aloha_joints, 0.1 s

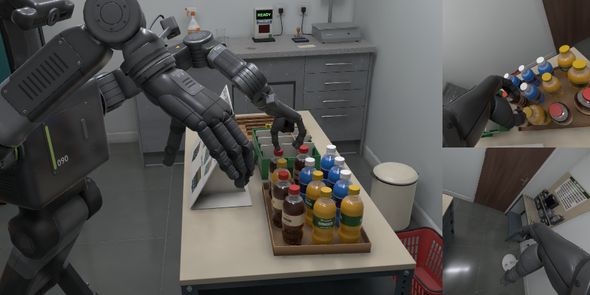R joints 114 39 -73 75 -102 95 -146, 553 -249 458, 0 0 -100, 100 0 0, 96, tips 15 -12 123, 21 106 124, 4 106 125, -13 107 122, -28 104 102. L joints 115 55 -114 103 66 -82 89, 520 341 221, 0 0 -100, -77 -64 0, 40, tips 15 -19 124, 24 -74 125, 6 -74 125, -10 -40 66, -22 -39 59. Torso joints 365. Base. Camera 782 -719 731, -36 83 -43, 92 38 -4
[2.007, 0.963, -1.985, 1.796, 1.145, -1.424, 1.548, 0.42, 0.015, -0.019, 0.124, 0.024, -0.074, 0.125, 0.006, -0.074, 0.125, -0.010, -0.040, 0.066, -0.022, -0.039, 0.059, 1.984, 0.689, -1.269, 1.317, -1.784, 1.665, -2.549, 1.00, 0.015, -0.012, 0.123, 0.021, 0.106, 0.124, 0.004, 0.106, 0.125, -0.013, 0.107, 0.122, -0.028, 0.104, 0.102, 0.365, 0.000, 0.000, 0.000]

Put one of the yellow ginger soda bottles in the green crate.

[1.996, 0.924, -2.000, 1.798, 1.152, -1.516, 1.728, 0.42, 0.015, -0.019, 0.124, 0.024, -0.075, 0.126, 0.006, -0.074, 0.126, -0.010, -0.040, 0.065, -0.021, -0.039, 0.059, 1.984, 0.690, -1.269, 1.320, -1.784, 1.665, -2.547, 1.00, 0.015, -0.012, 0.123, 0.021, 0.106, 0.124, 0.004, 0.106, 0.125, -0.013, 0.107, 0.122, -0.028, 0.104, 0.102, 0.365, 0.000, 0.000, 0.000]
